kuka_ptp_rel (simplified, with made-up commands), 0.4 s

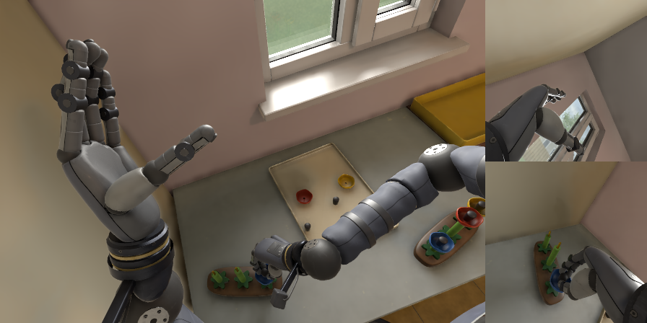R joints 45 12 -94 101 7 -68 87, 393 124 101, -3 21 -98, 95 30 4, 11, tips 14 33 124, 24 59 126, 6 58 125, -10 43 56, -22 42 51. L joints 13 13 6 138 100 -16 28, 401 171 682, 5 -80 60, -71 -45 -55, 96, tips 15 12 123, 21 -106 124, 4 -106 125, -13 -107 122, -28 -104 102. Torso joints 828. Camera 193 171 811, 59 -20 -78, -50 -85 -17

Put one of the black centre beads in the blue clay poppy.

R: PTP_REL {A1 -1.01, A2 -0.30, A3 -0.27, A4 -2.18, A5 -0.99, A6 1.80, A7 0.09}
R: GRIP(0.0)
L: PTP_REL {A1 0.09, A2 -0.21, A3 0.20, A4 -0.31, A5 0.40, A6 -0.32, A7 -0.38}
